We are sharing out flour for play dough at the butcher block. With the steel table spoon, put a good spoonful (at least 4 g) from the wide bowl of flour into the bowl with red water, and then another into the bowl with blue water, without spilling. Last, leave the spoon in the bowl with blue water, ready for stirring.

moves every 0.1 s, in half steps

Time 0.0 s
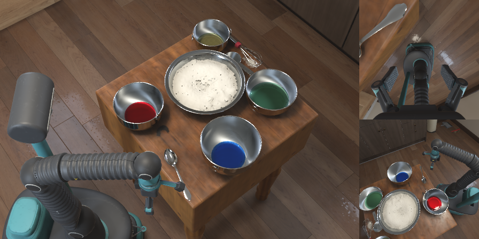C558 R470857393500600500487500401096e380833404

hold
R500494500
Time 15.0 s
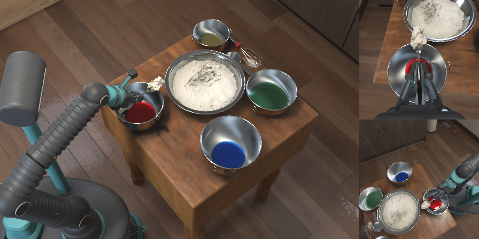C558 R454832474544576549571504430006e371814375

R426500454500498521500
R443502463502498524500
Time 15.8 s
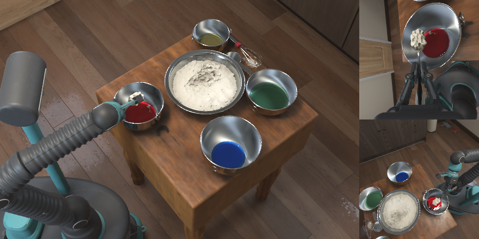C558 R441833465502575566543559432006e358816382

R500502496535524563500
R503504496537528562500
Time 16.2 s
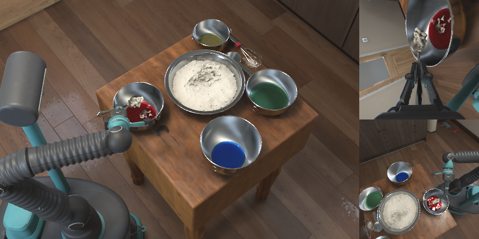C558 R441834464488552585496585448006e355816392

R502506499534530557500
R500504500529528548500
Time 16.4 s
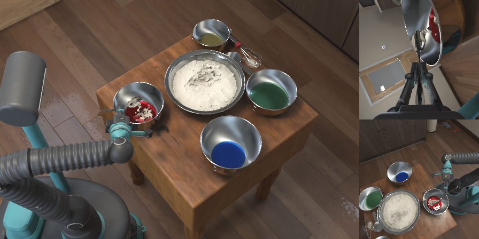C558 R441834464489538592473588460006e353816395

R500502500522524536500
R500502500515516526500
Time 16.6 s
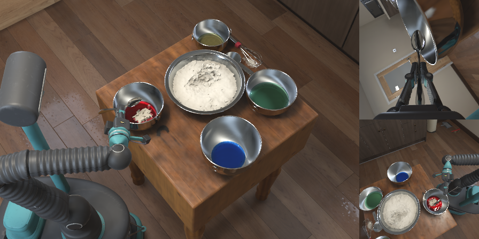C558 R441834464491532594462587467006e350817396

R500502500511512519500
hold
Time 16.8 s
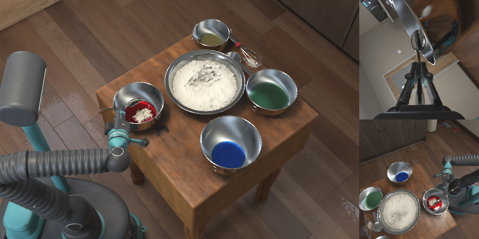C558 R441835464494527596453584474006e349818397

hold
R502502499500500500500
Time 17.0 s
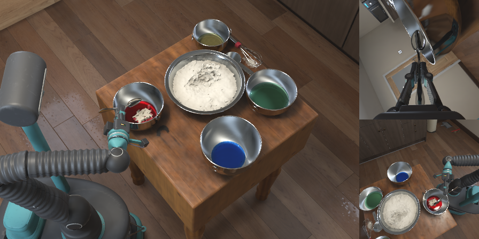C558 R441835464494527596453584474006e349818397

hold
R500498500
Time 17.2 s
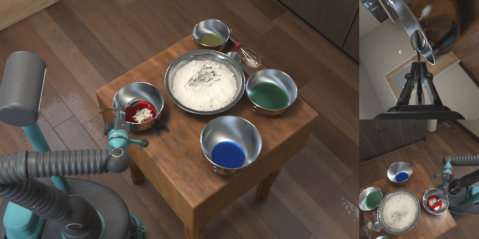C558 R441835464494526596453584474006e349818397

R503488501493494492500
R510478501485488481500
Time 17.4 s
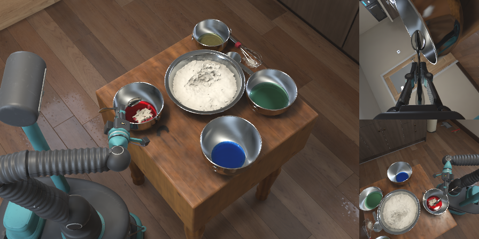C558 R442833464492530595458585470006e349818397

R524464505474480466500
R536456507465472453500
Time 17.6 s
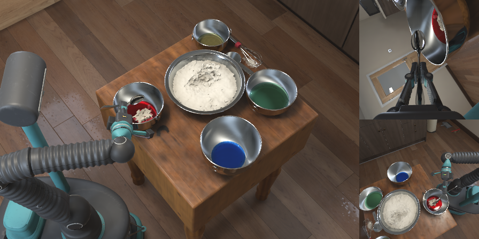C558 R443830465490538592468586461006e354816396

R556464510457468448500
R571478513456466445500
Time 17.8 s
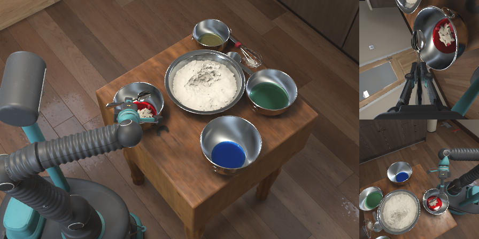C558 R449826465489554583491583445006e363812395

R592490518453468444500
R606494519451470445500
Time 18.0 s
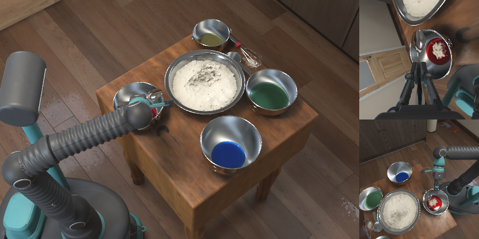C558 R462825468494574567520567428006e375810396

R607498520451470449500
R599502518450472452500
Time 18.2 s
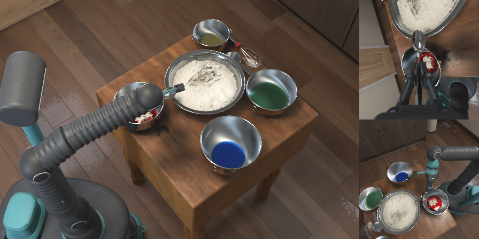C558 R473825470501586552540547421006e388808400

R592514518447472454500
R585524517446472457500
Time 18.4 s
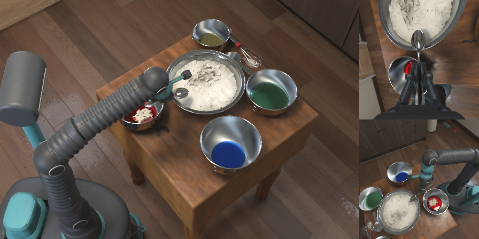C558 R483826472512593534554523419006e397808404

R575536520455478468500
R564542521467486482500
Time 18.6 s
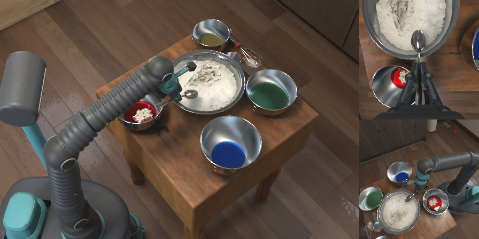C558 R491830474519596521562504422006e404808409

R550548525480492497500
R538548527490498506500
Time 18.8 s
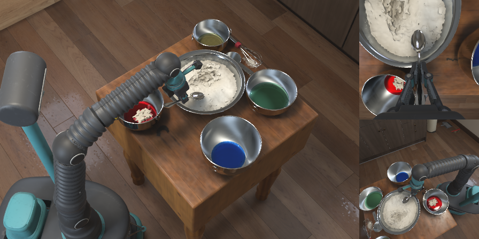C558 R496836477518597515564500423006e410810414

R531544526496500505500
R528540526
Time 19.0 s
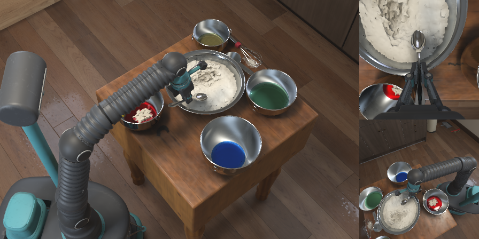C558 R499840480517598514564500423006e414811417

R529534523503500498500
R529530523504500495500
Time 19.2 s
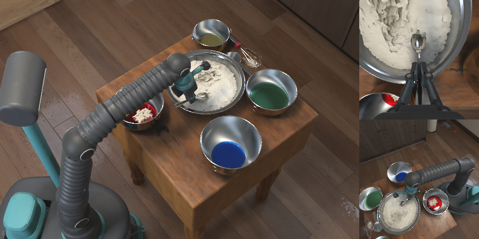C558 R502844483518597515564500423006e416811419

R530522525503500494500
R531516526503500494500
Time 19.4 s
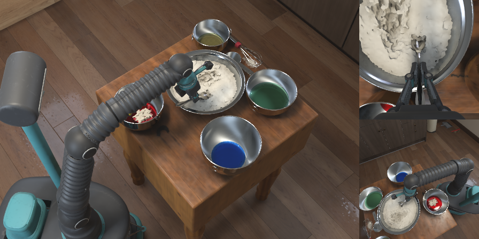C558 R506846486521597516564499423006e417812420

R532512525507500492500
R531512524510500490500
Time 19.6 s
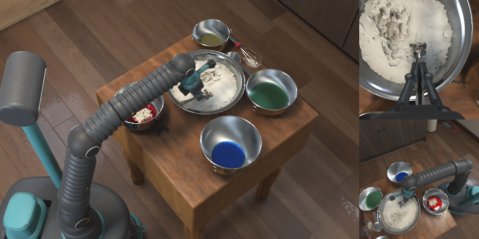C558 R509847488523595519564500423006e419813421

R524506519513500486500
R514498513515500482500
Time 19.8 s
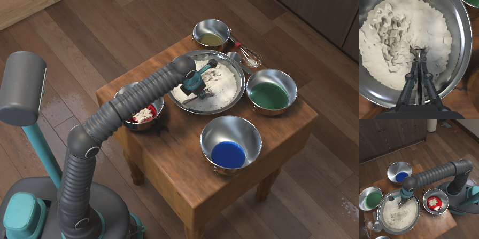C558 R511848490528593523564500423006e419813421

R505482504518500479500
R502470499519500476500
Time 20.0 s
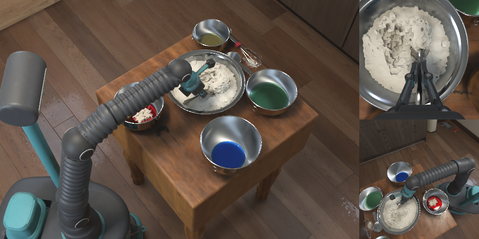C558 R512846491536589529564500423006e415811418

R495462491519500476500
R488462486518500479500
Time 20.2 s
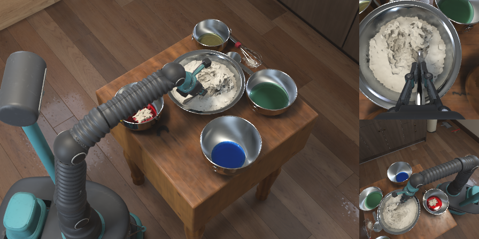C558 R511842490543583535564500423006e410810414

R485460481517500481500
R483464477514500483500
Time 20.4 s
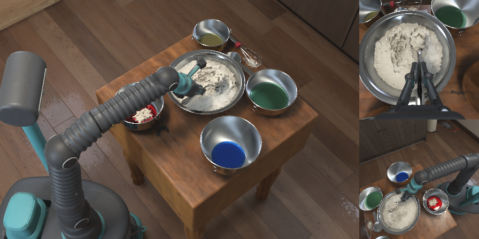C558 R510839488547579539564500423006e405809410

R487472480509500488500
R490482487505500493500
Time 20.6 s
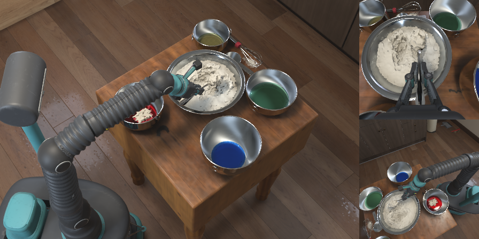C558 R508835485552574542564500423006e400808407

R497492495
hold
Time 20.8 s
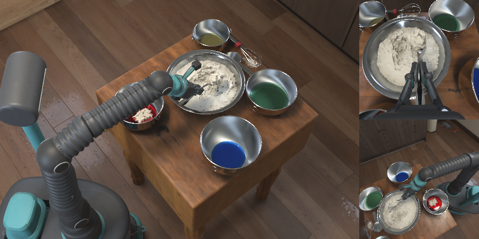C558 R508834485552574543564499423006e399808406

hold
hold
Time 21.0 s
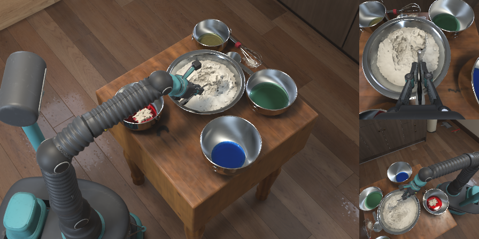C558 R508834485552574542564499423006e399808406

hold
R498496492502504499500
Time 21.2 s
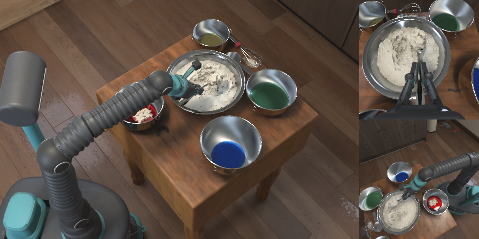C558 R508834485552574542563500423006e399808406

R499490482502506499500
R499482469502510499500
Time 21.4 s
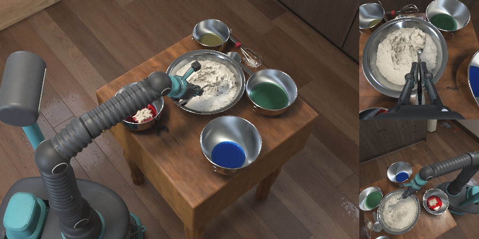C558 R508833483554573541561500421006e398808405

R500480459500516500500
R498476444500522500500
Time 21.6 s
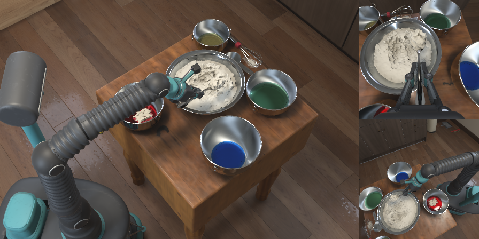C558 R508831478556573538556500417006e396808404

R500476434500526500500
R500480429500528500500
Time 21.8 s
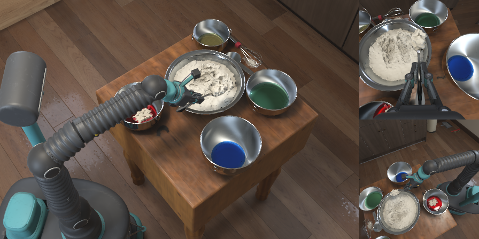C558 R508828470560573532547500412007e394808402

R501488428500528500500
R502494426501530502500
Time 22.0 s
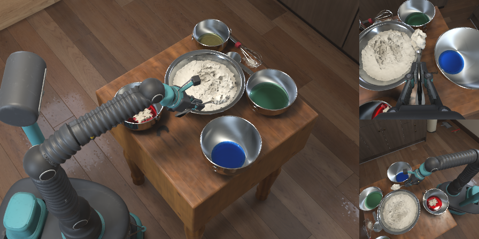C558 R508827462563573526538501407007e391808401

R504498425502530508500
R506500424505532513500
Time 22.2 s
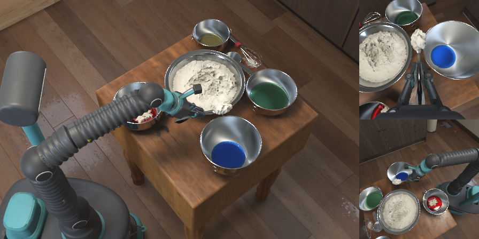C558 R508827454563575520527503404006e389808400

R508502424509532516500
R510500435514526517500
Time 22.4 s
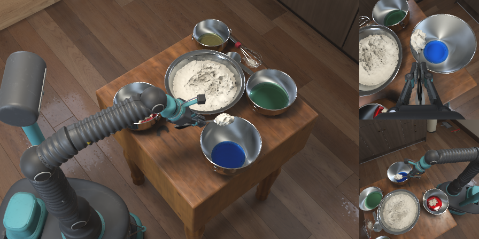C558 R509827446560578516515509402006e389808400

R510500449521518521500
R508500461533514523500
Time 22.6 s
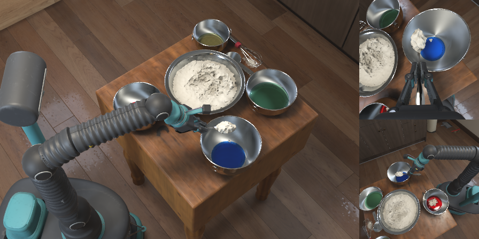C558 R510827441554581520508519402006e390808401

R507500471546512525500
R508500477556514526500
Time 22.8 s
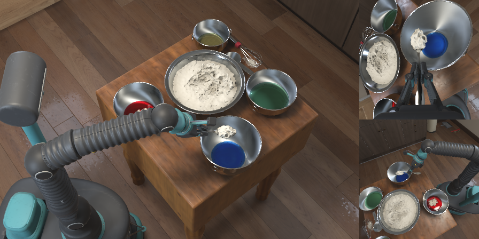C558 R511827438548581533501538407006e392808402

R510500481563518527500
R507500484567522527500
